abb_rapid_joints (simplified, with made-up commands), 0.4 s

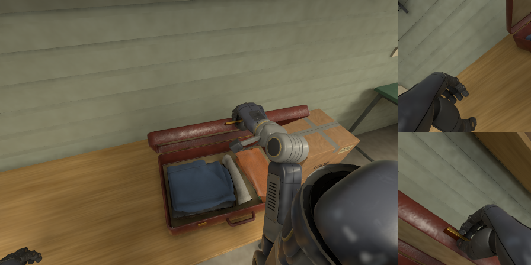R joints 60 5 -24 129 25 -64 -17, 459 -367 1241, 56 -13 -82, 80 -18 57, 4, tips 16 39 124, 21 57 125, 4 58 125, -13 58 122, -27 55 109. L joints 80 -15 -26 122 41 -85 -63, 362 304 1082, 25 -5 -97, -94 20 -26, 42, tips 15 -18 124, 21 -75 125, 4 -76 125, -12 -76 121, -27 -78 109. Torso joints 806. Base. Head -27 46. Camera 104 -38 1669, 62 -32 -72, -46 -89 0
T_ROB_R: MoveAbsJ [59.9,5.1,-24.4,128.7,24.8,-64.1,-16.8], v10, fine, tool0;
T_ROB_R: g_MoveTo 3.5;
T_ROB_R: Set_thumb [15.5,39.0,123.9];
T_ROB_R: Set_index [21.0,57.2,125.0];
T_ROB_R: Set_middle [3.7,57.9,124.8];
T_ROB_R: Set_ring [-12.9,58.4,121.7];
T_ROB_R: Set_little [-27.5,54.9,109.5];
T_ROB_L: MoveAbsJ [80.5,-15.4,-26.1,121.8,40.8,-85.5,-63.4], v10, fine, tool0;
T_ROB_L: g_MoveTo 42.0;
T_ROB_L: Set_thumb [15.0,-18.2,124.2];
T_ROB_L: Set_index [20.9,-74.7,125.3];
T_ROB_L: Set_middle [3.9,-75.7,125.1];
T_ROB_L: Set_ring [-12.2,-75.9,121.4];
T_ROB_L: Set_little [-27.4,-77.8,109.3];
Set_torso [805.8];
Set_base [0.0,0.0,0.0];
Set_head [-27.4,45.7];

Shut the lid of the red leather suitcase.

T_ROB_R: MoveAbsJ [63.6,-16.0,-16.8,131.6,42.1,-52.5,-42.7], v300, fine, tool0;
T_ROB_R: g_MoveTo 0.0;
T_ROB_R: Set_thumb [15.9,51.7,119.5];
T_ROB_R: Set_index [20.3,49.5,122.3];
T_ROB_R: Set_middle [3.9,55.0,123.7];
T_ROB_R: Set_ring [-12.4,58.0,121.5];
T_ROB_R: Set_little [-27.4,55.3,109.5];
T_ROB_L: MoveAbsJ [80.4,-15.4,-26.1,121.7,40.7,-85.4,-63.3], v10, fine, tool0;
T_ROB_L: Set_thumb [15.1,-18.1,124.2];
T_ROB_L: Set_index [20.9,-74.2,125.3];
T_ROB_L: Set_middle [4.0,-76.1,125.2];
T_ROB_L: Set_ring [-12.2,-76.4,121.4];
T_ROB_L: Set_little [-27.8,-77.5,108.6];
Set_base [0.1,-0.2,0.0];
